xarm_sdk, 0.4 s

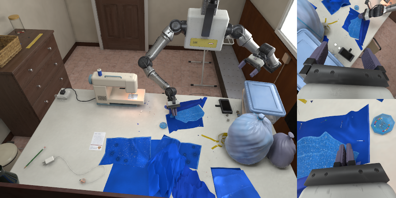R 564 -162 33, 66 28 -70, 40 -92 1, 5. L 422 272 391, 43 -59 -68, -81 -59 0, 94. Base. Camera 1627 -173 1186, -71 -13 -69, -17 98 -1
right.set_servo_cartesian([564.2, -162.2, 33.5, 179.4, -45.5, 23.9])
right.set_gripper_position(46)
left.set_servo_cartesian([422.4, 272.3, 391.2, -179.6, -47.1, -54.3])
left.set_gripper_position(850)
base.move(0.0, 0.0, 0.0)

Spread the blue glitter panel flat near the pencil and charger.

right.set_servo_cartesian([568.0, -143.1, 119.6, 179.5, -45.7, 24.1])
right.set_gripper_position(4)
left.set_servo_cartesian([422.9, 272.2, 391.5, -179.6, -47.2, -54.3])
